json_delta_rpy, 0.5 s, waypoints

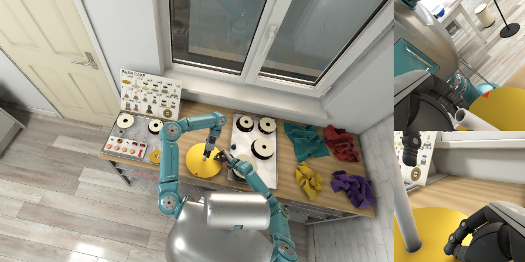R 479 148 46, -28 62 -74, 91 42 0, 0, tips 13 52 120, 25 45 122, 7 44 68. L 450 210 172, 1 0 -100, 98 22 1, 28, tips 15 -25 124, 24 -68 126, 6 -68 125. Base. Camera -47 130 1263, 47 15 -87, 42 -90 7

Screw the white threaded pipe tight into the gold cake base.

{"right": {"position": {"x": -0.3, "y": -0.3, "z": -7.1}, "rotation": {"roll": -0.5, "pitch": 0.4, "yaw": -0.1}, "thumb": {"thumb_x": -5.7, "thumb_y": -9.6, "thumb_z": 3.0}, "index": {"index_x": 0.6, "index_y": 3.5, "index_z": 2.2}, "middle": {"middle_x": -0.1, "middle_y": 0.4, "middle_z": -4.4}}, "left": {"position": {"x": -0.5, "y": 2.0, "z": 0.1}, "rotation": {"roll": 0.0, "pitch": 0.1, "yaw": 67.0}, "thumb": {"thumb_x": -0.2, "thumb_y": 0.3, "thumb_z": 0.0}, "index": {"index_x": 0.0, "index_y": -0.3, "index_z": -0.4}, "middle": {"middle_x": -0.1, "middle_y": 0.5, "middle_z": -0.1}}, "base": {"forward": 0.0, "left": 0.1, "turn_left": 0.0}}
